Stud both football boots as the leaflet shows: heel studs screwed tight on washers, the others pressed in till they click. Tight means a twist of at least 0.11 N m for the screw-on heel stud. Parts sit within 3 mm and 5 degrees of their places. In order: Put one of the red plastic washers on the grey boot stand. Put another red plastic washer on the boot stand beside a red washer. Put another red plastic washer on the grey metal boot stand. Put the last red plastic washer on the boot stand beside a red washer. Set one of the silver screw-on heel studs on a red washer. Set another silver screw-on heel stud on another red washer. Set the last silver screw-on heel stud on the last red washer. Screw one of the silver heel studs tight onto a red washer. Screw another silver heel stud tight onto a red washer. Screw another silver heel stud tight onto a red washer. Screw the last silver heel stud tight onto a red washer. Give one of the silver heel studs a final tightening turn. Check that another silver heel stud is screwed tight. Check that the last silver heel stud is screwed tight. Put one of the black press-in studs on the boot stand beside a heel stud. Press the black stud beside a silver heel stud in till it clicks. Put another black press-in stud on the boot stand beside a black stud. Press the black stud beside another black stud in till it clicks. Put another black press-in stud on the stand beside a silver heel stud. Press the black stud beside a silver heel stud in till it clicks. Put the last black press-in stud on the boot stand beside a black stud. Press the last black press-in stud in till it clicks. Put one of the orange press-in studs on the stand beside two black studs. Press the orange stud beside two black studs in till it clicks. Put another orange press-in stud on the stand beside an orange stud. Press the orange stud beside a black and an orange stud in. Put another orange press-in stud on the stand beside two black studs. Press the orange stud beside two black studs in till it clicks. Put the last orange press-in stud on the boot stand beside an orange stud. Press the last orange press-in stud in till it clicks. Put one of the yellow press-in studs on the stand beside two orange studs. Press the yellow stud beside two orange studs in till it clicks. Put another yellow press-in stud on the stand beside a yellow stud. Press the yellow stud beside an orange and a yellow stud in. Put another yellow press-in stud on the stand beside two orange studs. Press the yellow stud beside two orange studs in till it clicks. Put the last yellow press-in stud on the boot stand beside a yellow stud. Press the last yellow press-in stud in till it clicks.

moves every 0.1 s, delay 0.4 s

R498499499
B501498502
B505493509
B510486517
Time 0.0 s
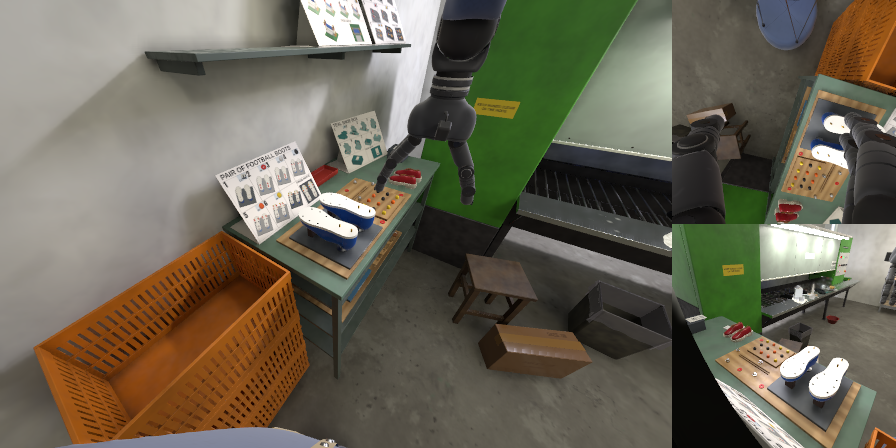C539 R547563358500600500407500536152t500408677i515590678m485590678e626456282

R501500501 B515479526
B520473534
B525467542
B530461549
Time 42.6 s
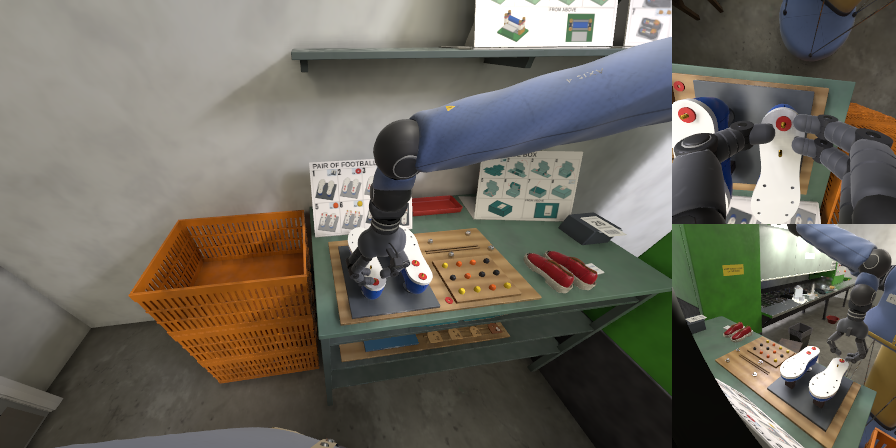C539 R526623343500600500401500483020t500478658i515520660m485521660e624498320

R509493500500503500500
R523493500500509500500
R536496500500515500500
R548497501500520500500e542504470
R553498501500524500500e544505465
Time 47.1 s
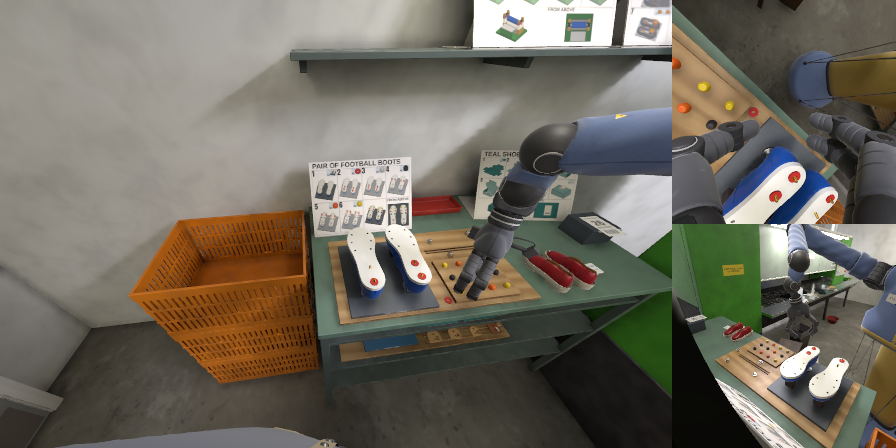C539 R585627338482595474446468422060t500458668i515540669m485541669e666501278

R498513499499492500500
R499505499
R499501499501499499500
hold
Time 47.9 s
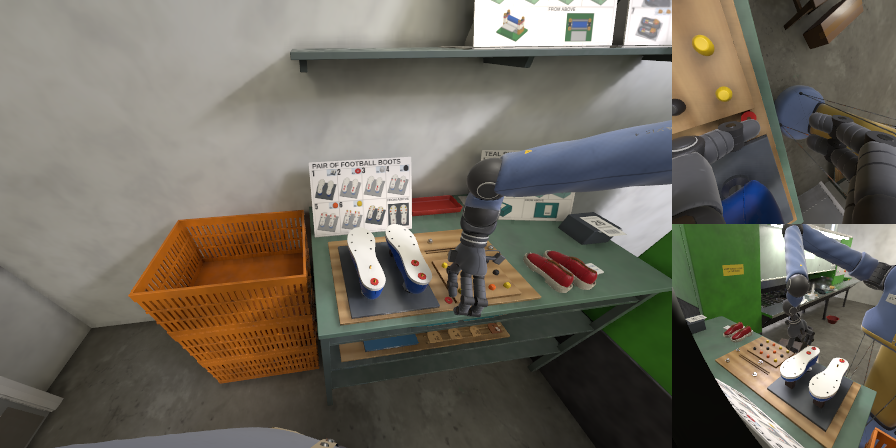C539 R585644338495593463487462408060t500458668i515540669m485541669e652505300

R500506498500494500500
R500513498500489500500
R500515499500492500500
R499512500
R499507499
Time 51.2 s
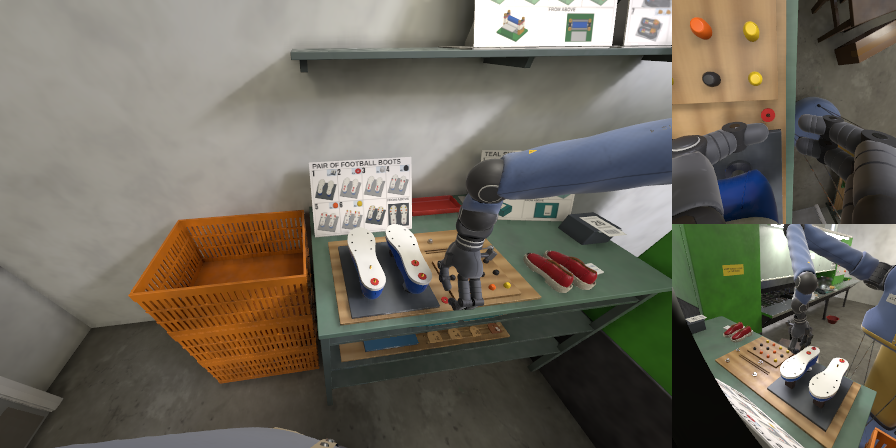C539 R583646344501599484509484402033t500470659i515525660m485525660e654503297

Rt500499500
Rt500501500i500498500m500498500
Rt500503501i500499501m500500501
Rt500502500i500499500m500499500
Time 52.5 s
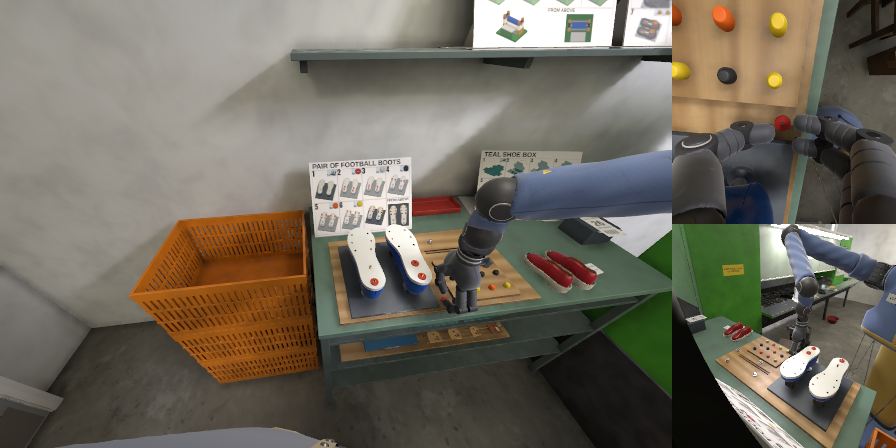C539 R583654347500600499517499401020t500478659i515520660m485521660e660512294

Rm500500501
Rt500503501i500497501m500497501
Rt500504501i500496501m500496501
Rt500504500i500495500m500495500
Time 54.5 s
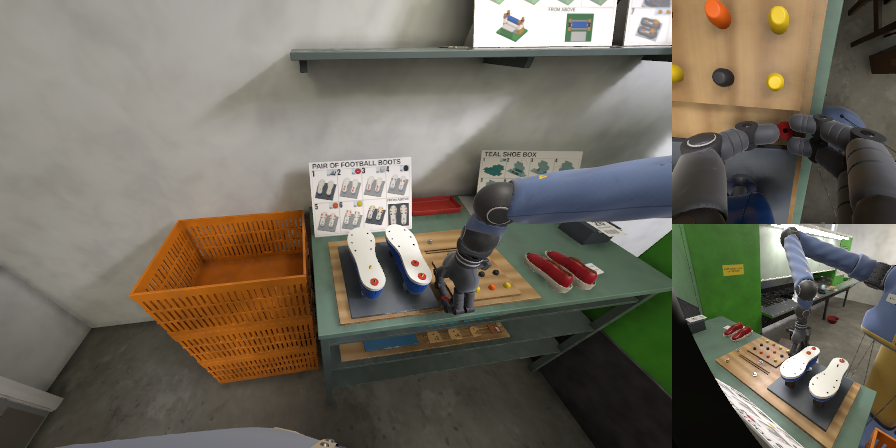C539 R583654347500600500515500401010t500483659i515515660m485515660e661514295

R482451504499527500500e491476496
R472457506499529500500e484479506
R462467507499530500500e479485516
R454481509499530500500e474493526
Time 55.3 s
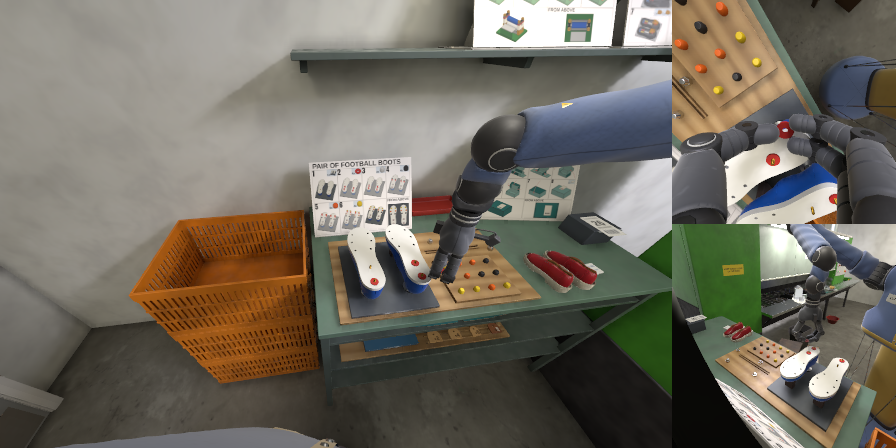C539 R568622350500600500448500415010t500483659i515515660m485515660e653495293

R450499509500527501500e468507530
R454499508501523501500
R459500507501519501500
R467501506500514500500
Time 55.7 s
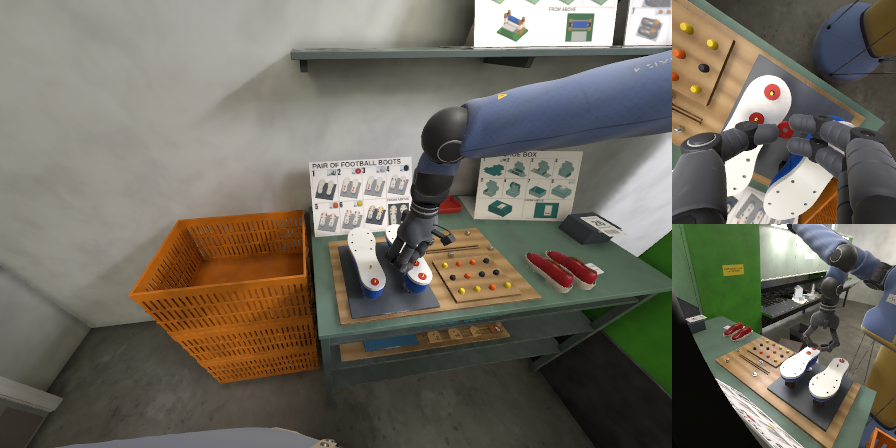C539 R547621354501600500416500446010t500483659i515515660m485515660e639495307

R475501505500510500500
R485503502500506500500
R493504500
hold
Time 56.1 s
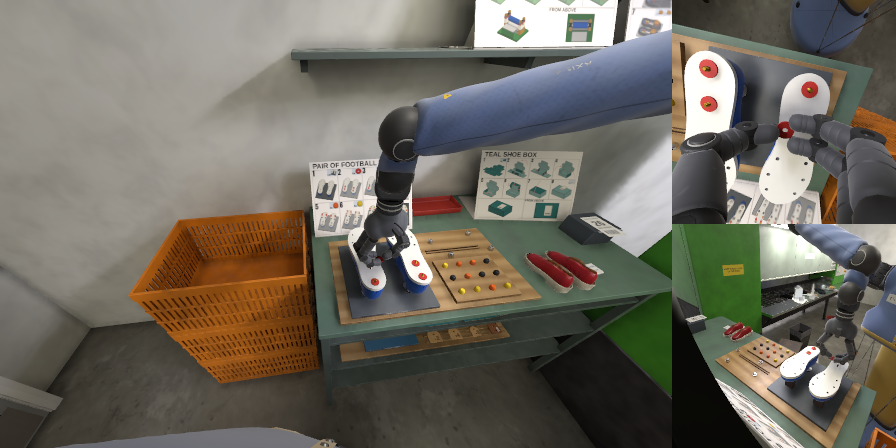C539 R529621358500600500403500476010t500483659i515515660m485515660e625497319

R499500499501500501500
hold
hold
R498499500
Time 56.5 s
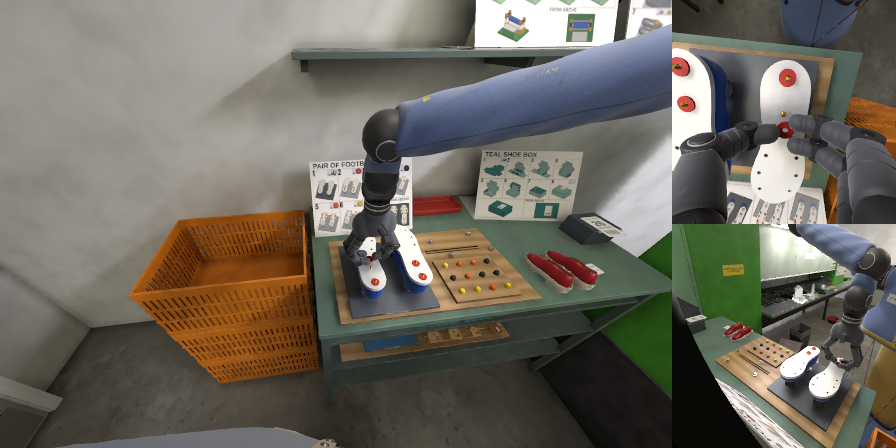C539 R524623359500600499401500483010t500483659i515515660m485515660e619499324

hold
hold
hold
hold
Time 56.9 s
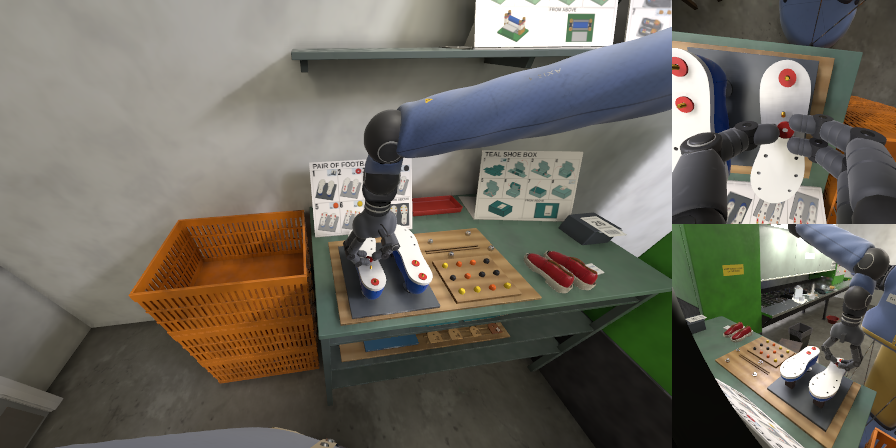C539 R524623359500600500401500483010t500483659i515515660m485515660e619500323

R501501494
R503503489e505500497
R503504489
R501503493
R500503497
R499503500
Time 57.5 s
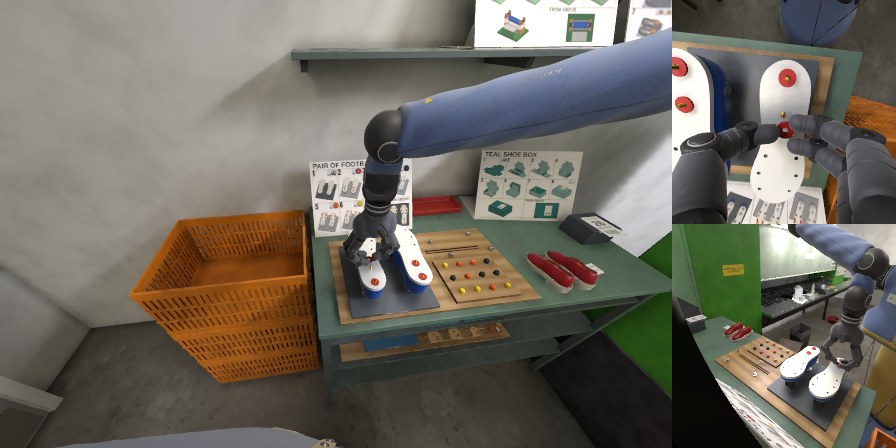C539 R524623358500600500401500483010t500483659i515515660m485515660e620500323

R498503500
R498503499
R499502499
hold
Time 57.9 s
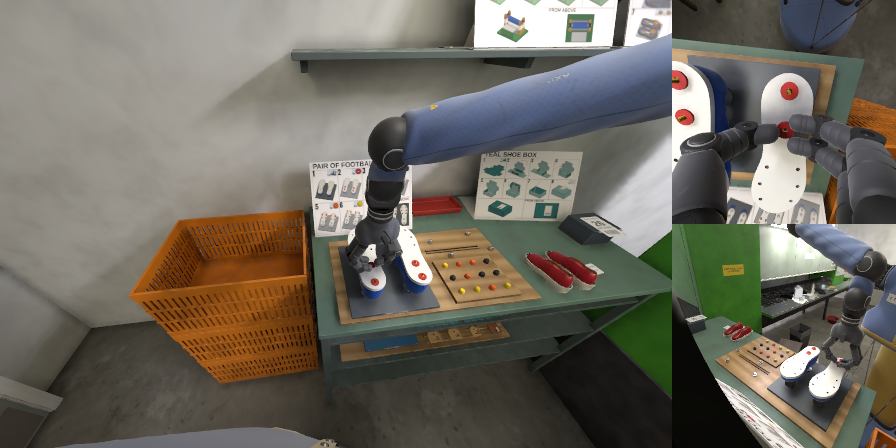C539 R525625355500600500401500483010t500483659i515515660m485515660e621500323

hold
hold
R498502499
R498505499i500498500m500498500
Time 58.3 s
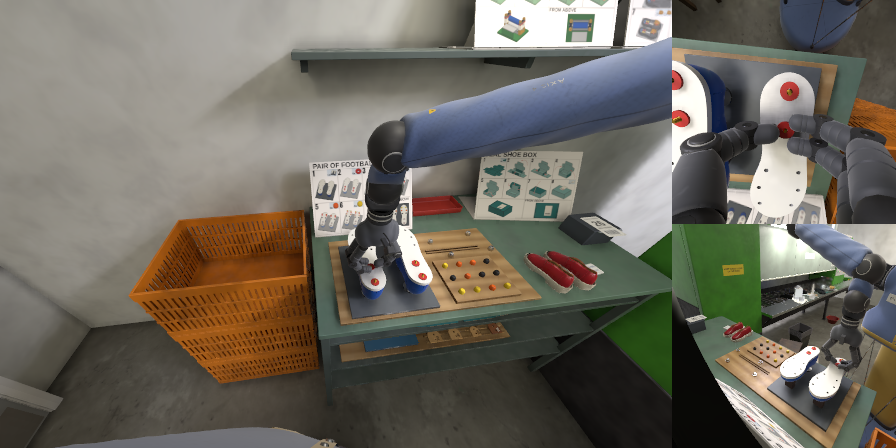C539 R525627355500600500401500483010t500483659i515515660m485515660e621501323

R499504499t500501500i500499500m500499500
Rt500499500i500501500m500501500
Rt500497500i500502500m500502500
Rt500496500i500504500m500504500
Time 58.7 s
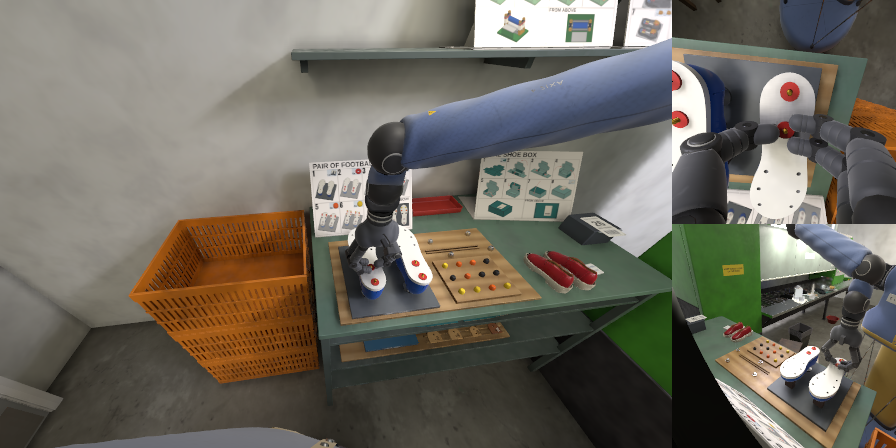C539 R525628355500600500401500483010t500483659i515515660m485515660e621501323

Rt500496500i500505500m500505500
R498500500
hold
hold
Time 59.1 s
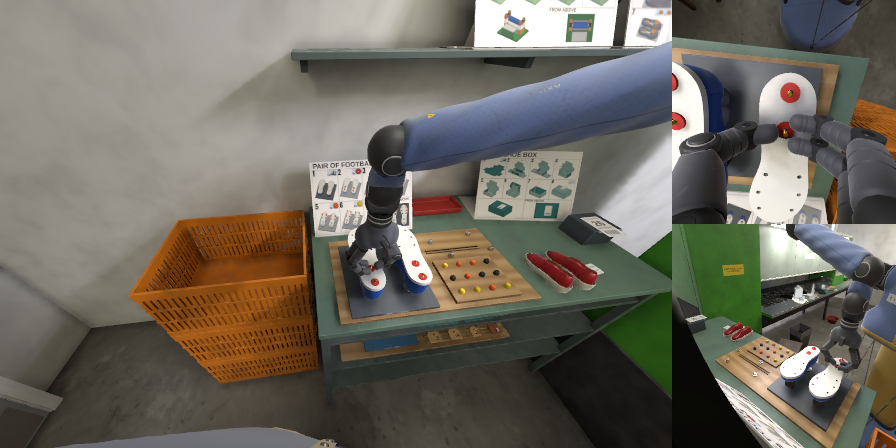C539 R525629355500600500401500483012t500481659i515516660m485516660e621502324

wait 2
Rt500499500
R499498499
R499496499
R499493500
R499489500
R498486499
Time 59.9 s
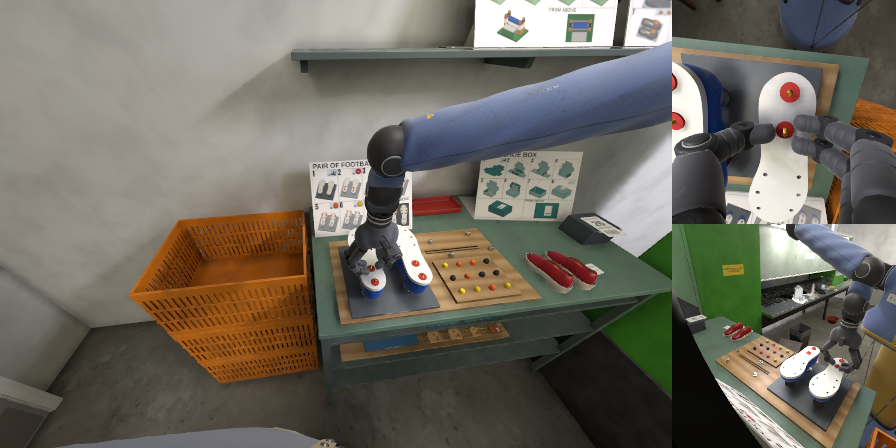C539 R525629355500600500401500483019t500478658i515520660m485520660e621502324

R498489499
hold
hold
hold
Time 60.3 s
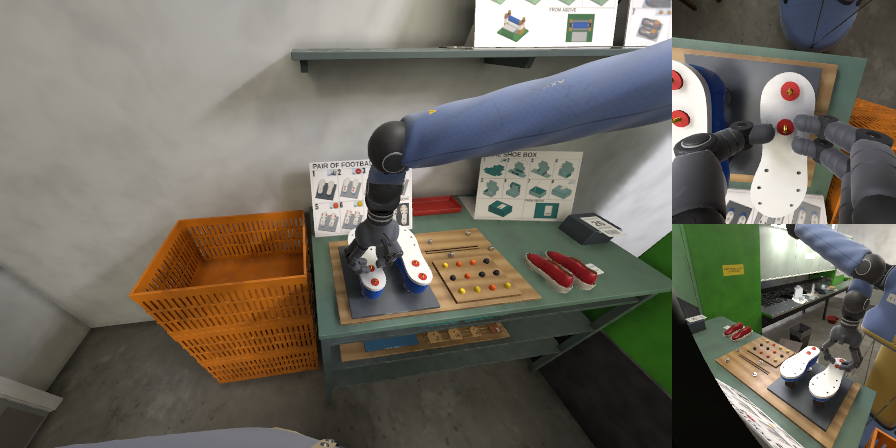C539 R525626355499600500401500483020t500478658i515520660m485520660e621501323

R501495501t500502500i500499500m500499500
R505492504t500503499i500498499m500498499
R515493513500499499500t500501500i500499500m500499500
R525496521499498499500t500502499i500498499m500498499e513499491
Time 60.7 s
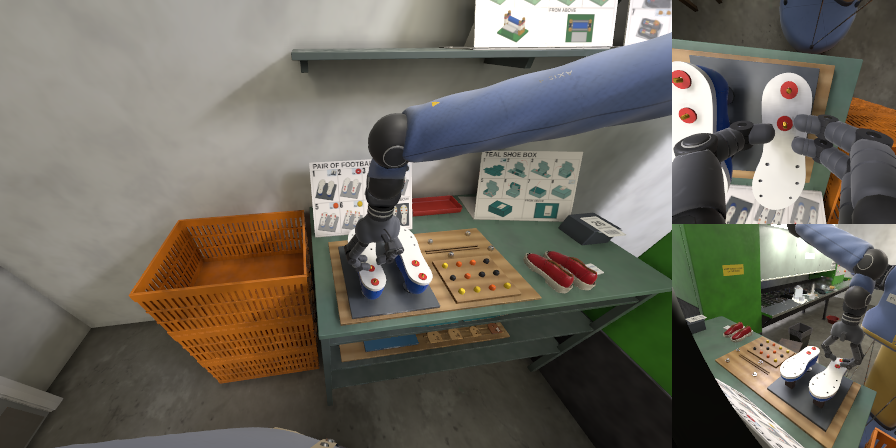C539 R525624355500600500401500483020t500478658i515520660m485520660e622500322

R533498529499498500500t500500501i500500501m500500501e516500489
R538498533500497500500e519502488
R540498534501497500500e517503490
R540498534501497500500e515503491
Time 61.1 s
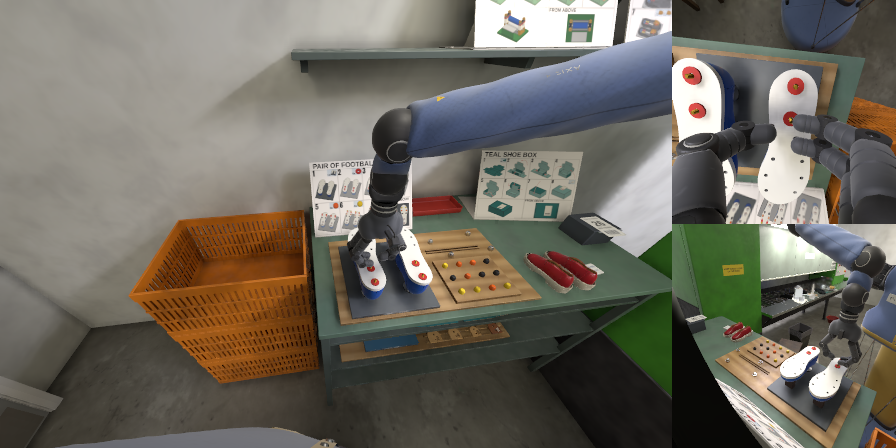C539 R528622358500600500402500482017t500480658i515519660m485519660e623499321

R539499534501496499500e511503494
R539501534501496499500e508505496
R539503534501497499500e507506498
R539505534501497499500e505507500
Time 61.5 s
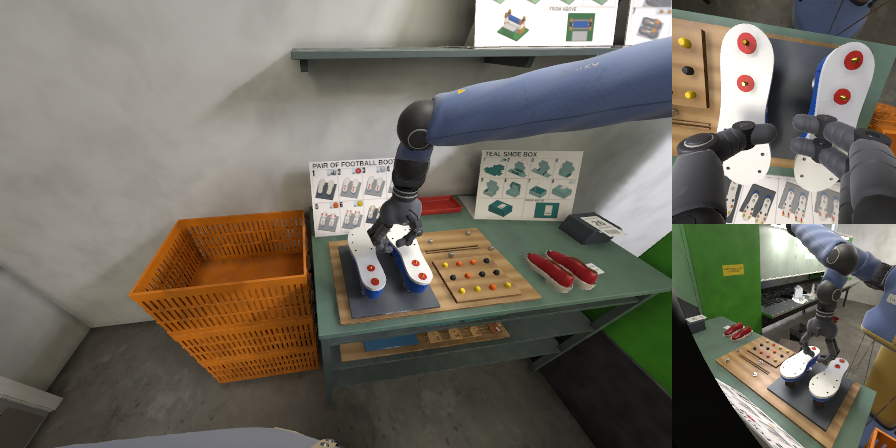C539 R544621372499600499402499478017t500480659i515519660m485519660e630498316

R539507534501496499500e503509502
R538511533501496499500e502511504
R537515532501497499500e500514507
R535521531501497499500e498517510
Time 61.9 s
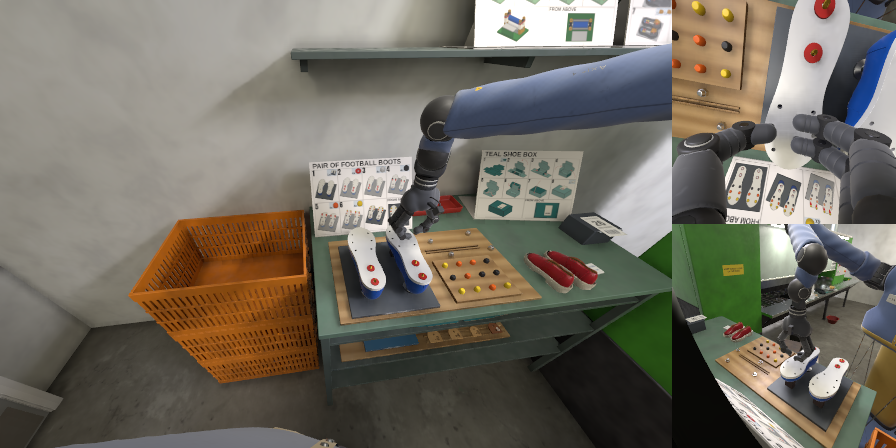C539 R562622387499600499404499473017t500480659i515519660m485519661e634500313

R531529527501497499500
R525535523501497499500
R517537515501497499500
R509534508
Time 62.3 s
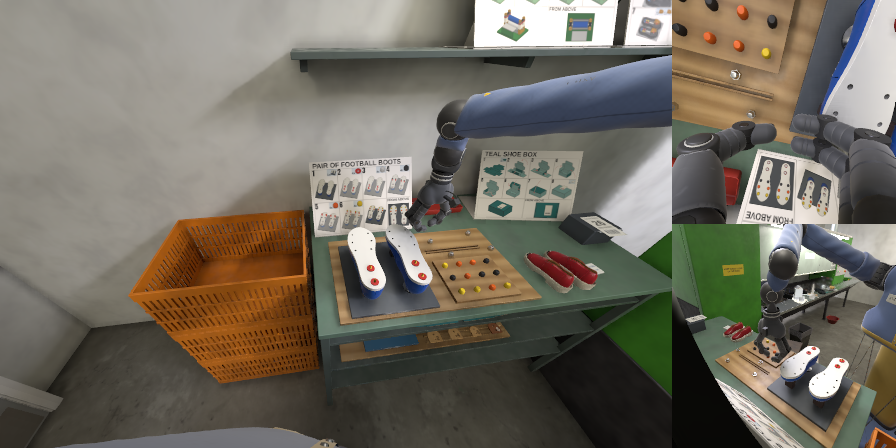C539 R579627401499600499405499468017t500480659i515519660m485519661e635504315

R503525503
R499515500
R498506499501499500500e499504502
hold
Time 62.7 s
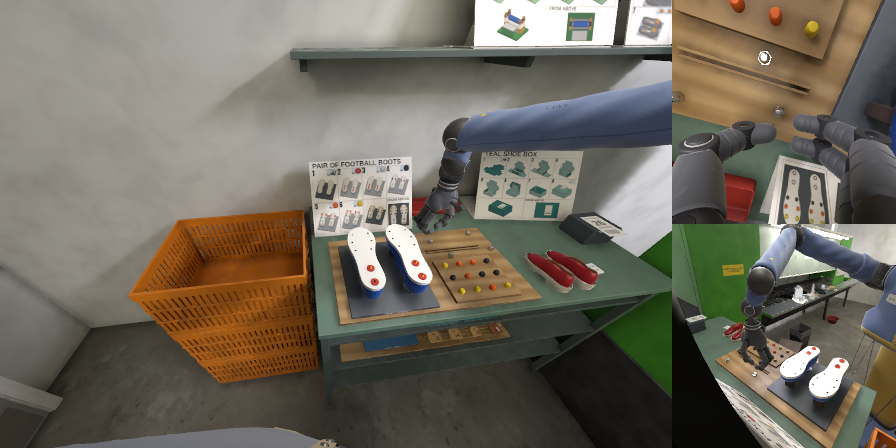C539 R590641411500600499407499464017t500480659i515519660m485519661e634513320

hold
hold
hold
R499509500
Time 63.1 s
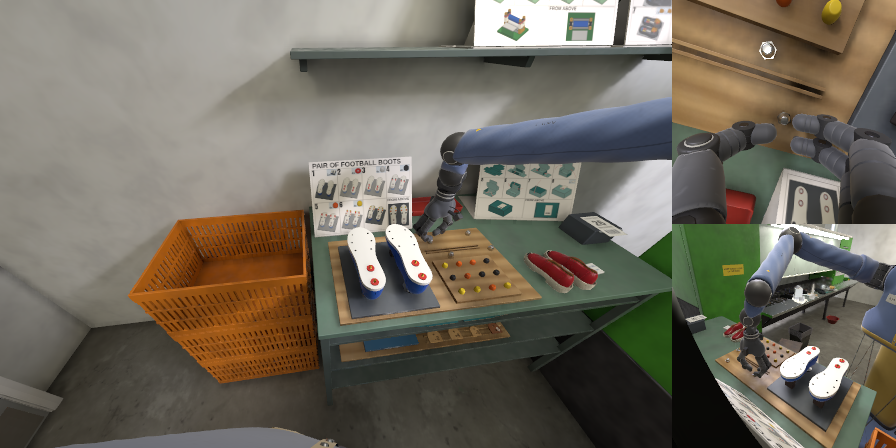C539 R591650412500600499407500463017t500480659i515519660m485519661e634518321

R499518500
R499517500
R499509500
R498503499
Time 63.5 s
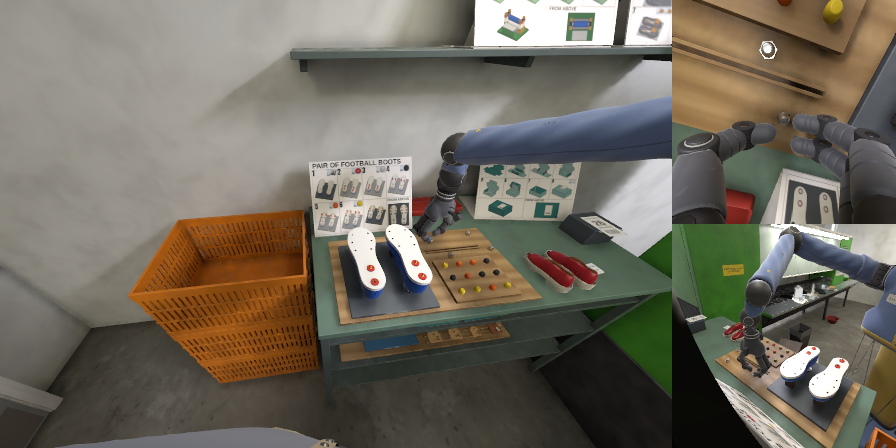C539 R591650412500600500407500462017t500480659i515519660m485519661e634518321

R498500498
hold
Rt500504500i500495500m500495500
Rt500505500
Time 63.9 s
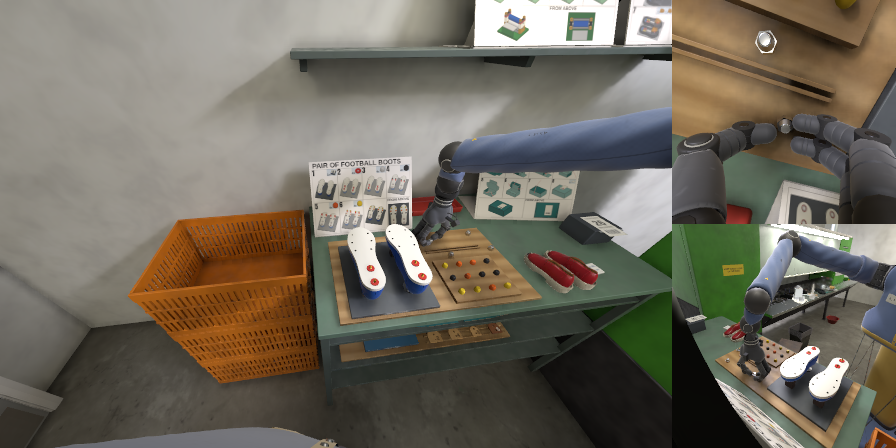C539 R591656412500600499407500462017t500480659i515519660m485519661e634522322

Ri500494500m500494500
Rt500499499i500500499m500494499
Rt500498499m500494499
Rm500495500
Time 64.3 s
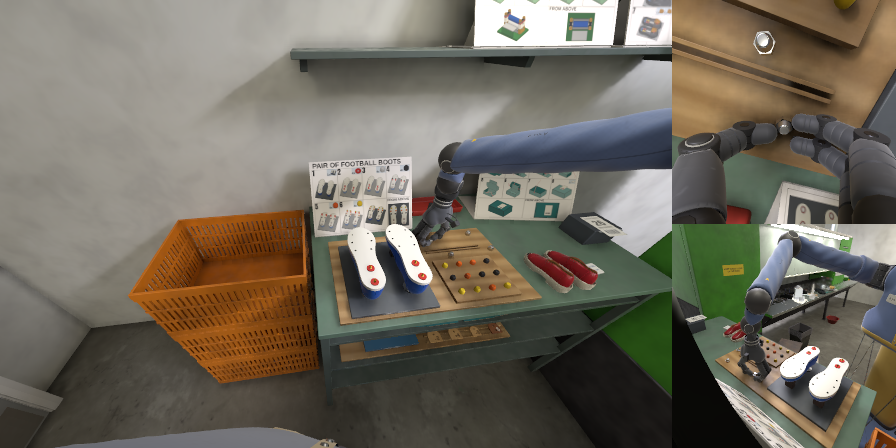C539 R591656412500600500407500462014t500481659i515517661m485517661e634522323

Rt500501500i500499500m500498500
Rt500503499i500497499m500500499
Rt500505498i500496498m500500498
Ri500495497m500499498
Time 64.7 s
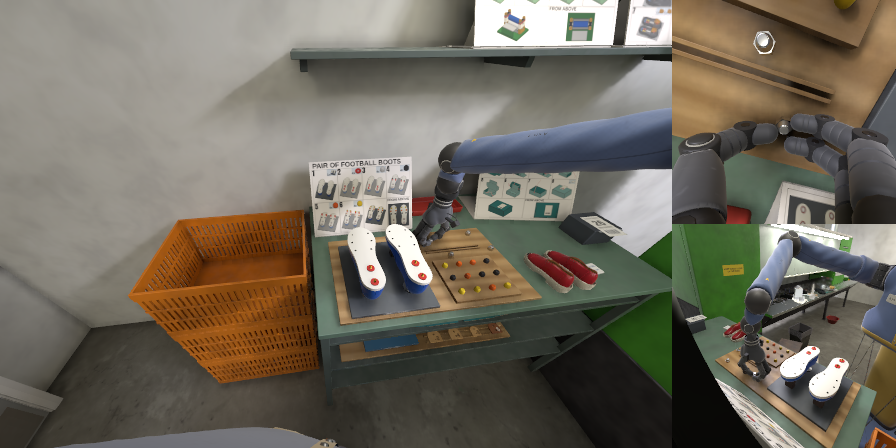C539 R591656412500600500407500462010t500481659i515517660m485510660e634522323

Rt500504498i500495498
Rt500504498m500498500
hold
Ri500494498
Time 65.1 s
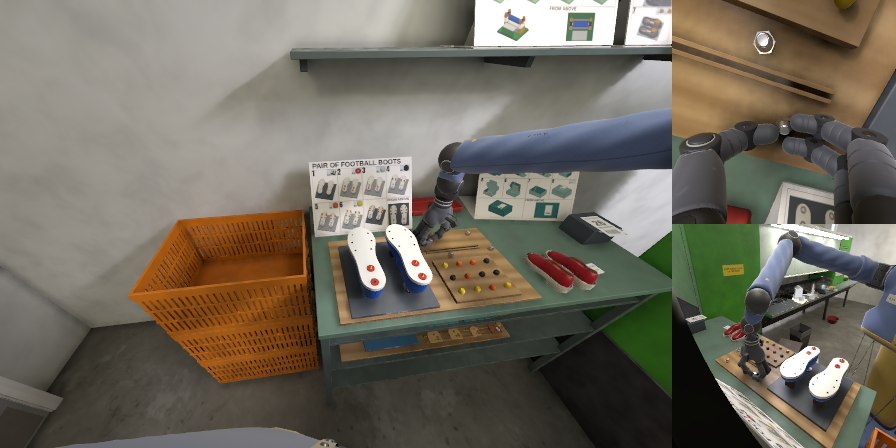C539 R591656412500600500407500462008t500482658i515516660m485509659e634522323

Rt500505498m500499500
hold
R499494499
R499489499
R498481498
R497474497
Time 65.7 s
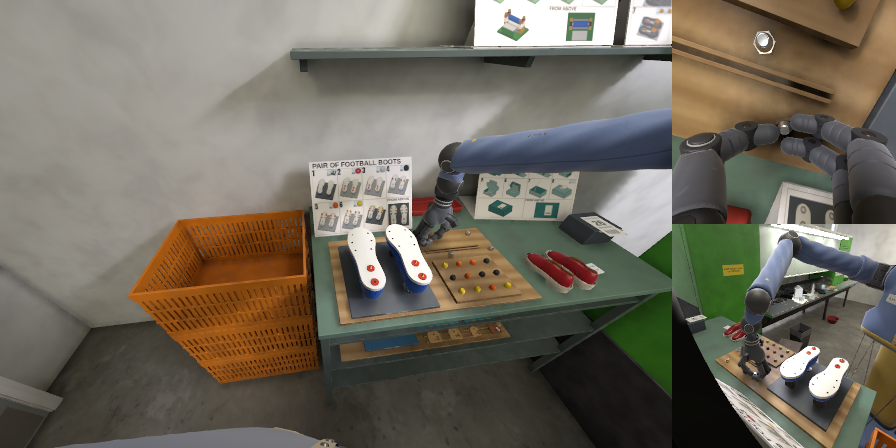C539 R591656412500600500407500462007t500483658i515516660m485507658e634522323

R494463492500498500500e501479492
R490456485500497500500e502472488
R485456476500497500500e505472485
R481461470e506475484
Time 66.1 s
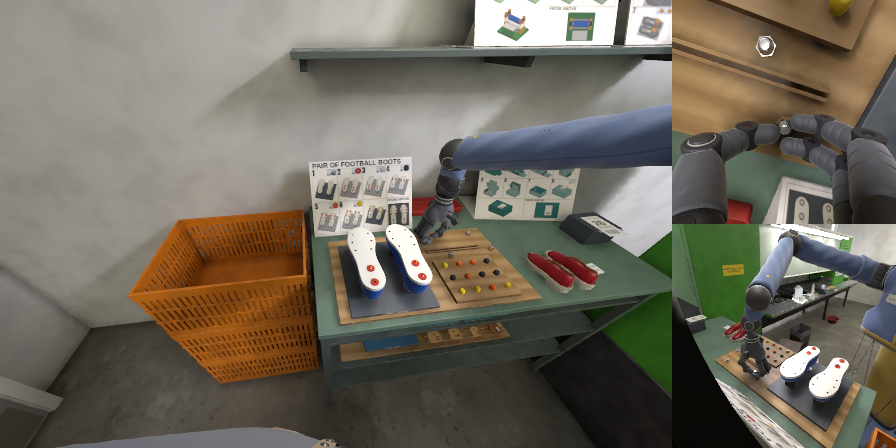C539 R591653412500600500407500462006t500483659i515517661m485507658e635520321

R478468465499498500500
R476474461499497500500
R474480458499496500500
R473485456499497500500e508489487
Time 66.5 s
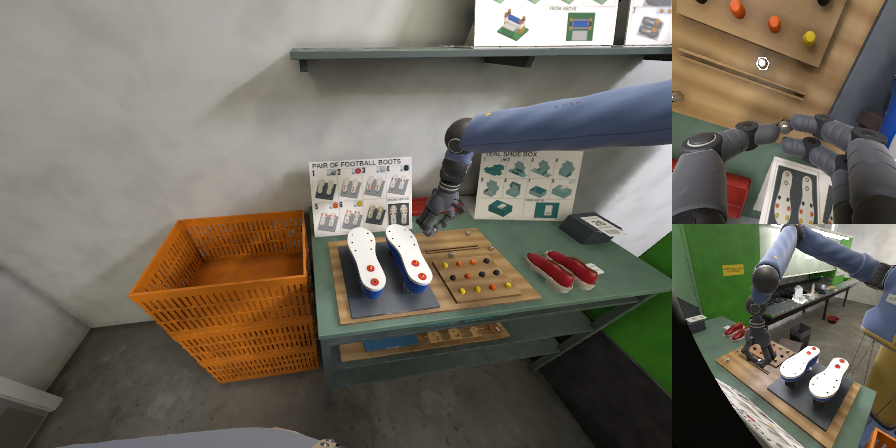C539 R588636406500600501409500459006t500483659i515517661m485507658e637508315

R472488455499497500500e506490488
R472491454499497500500i500493497m500499500e506493490
R472494455498497501500e505495492
R473496456498497501500e504496494
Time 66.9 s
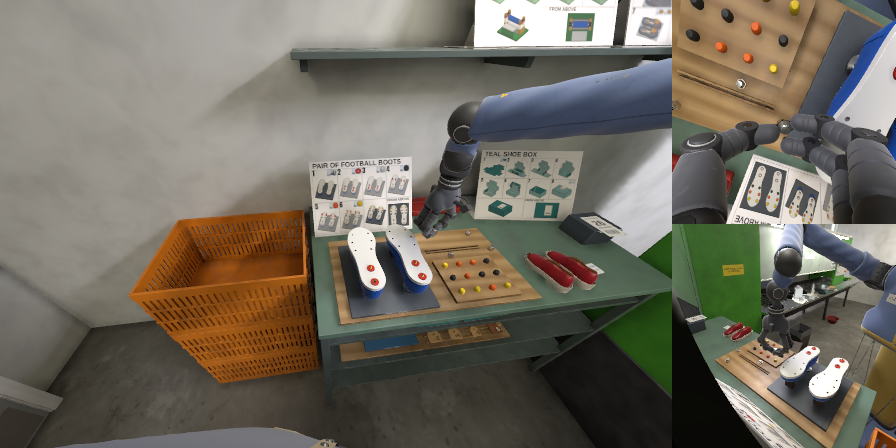C539 R578625390500600501410501456006t500483659i515517661m485507658e641500308

R475499459e503499496
R478500464499498500500
R481501471
R485501478
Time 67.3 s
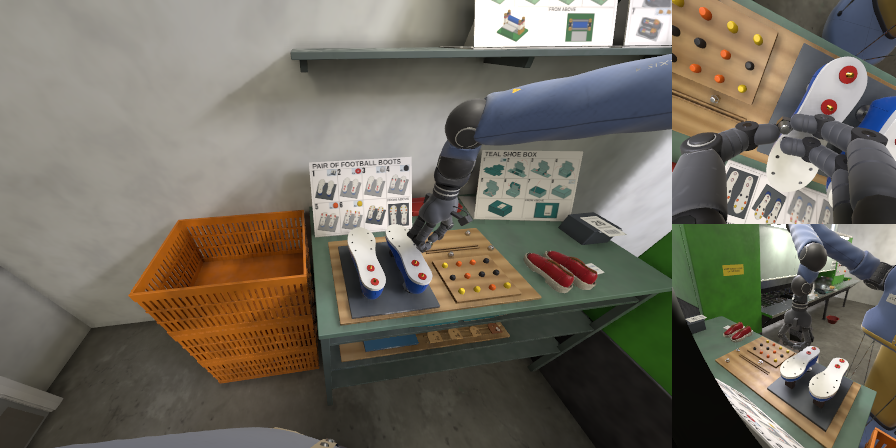C539 R567621371500600501412501452006t500483659i515517661m485506658e643495303

R491503486499499501500
R496504494
R498503498
hold
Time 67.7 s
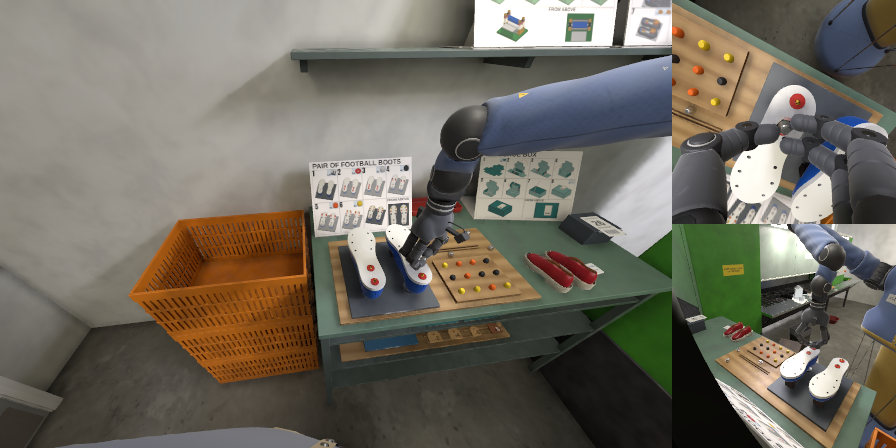C539 R559621356501600501414501449006t500483659i515517661m485506658e643494302

hold
hold
hold
hold
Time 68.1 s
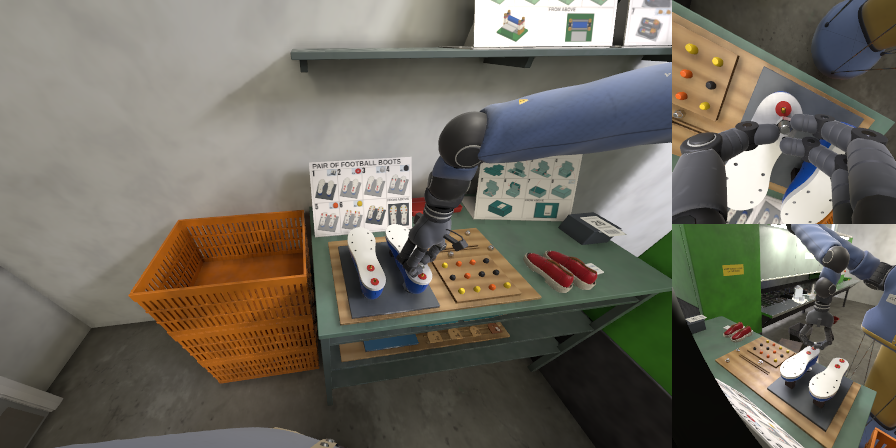C539 R557623352500600500414500449006t500483659i515517661m485506658e644495302

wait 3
R502501496
R505503493
R505504493
R503503496
R500502498e500500500
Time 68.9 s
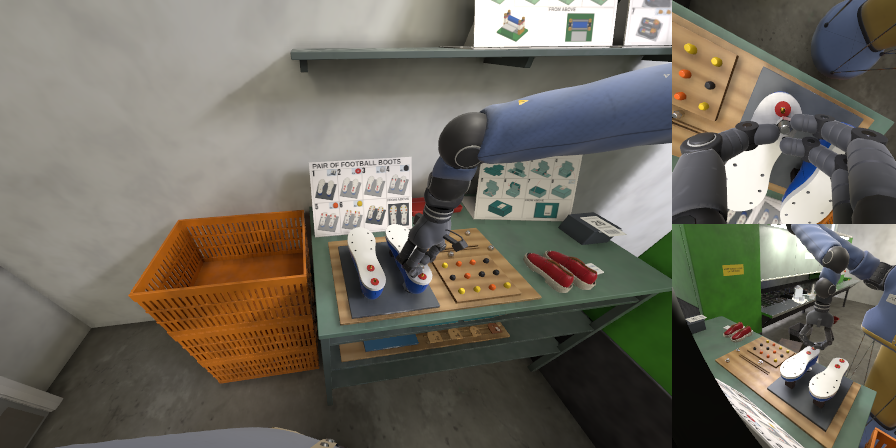C539 R557623352500600500414500449006t500483659i515517661m485506658e644495302

R498502499
R498502500
R499503500
hold
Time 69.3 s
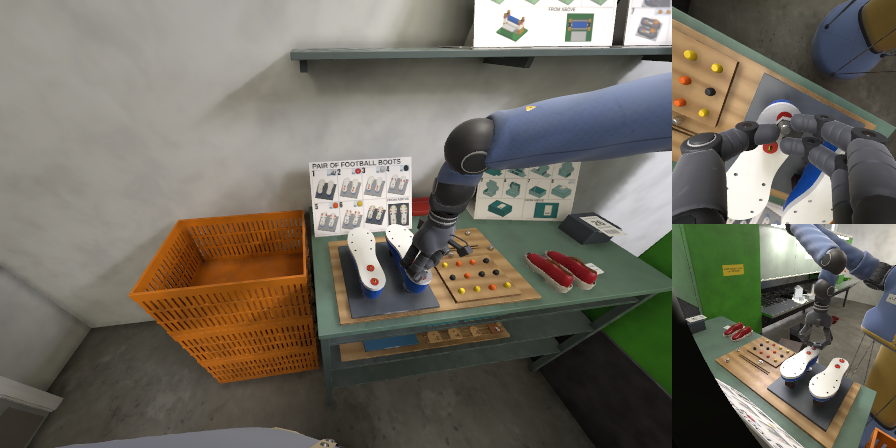C539 R559625350499600500414499449006t500483659i515517661m485506658e646496301

hold
Rt500504498i500492496
hold
R499499499t500503499i500494497
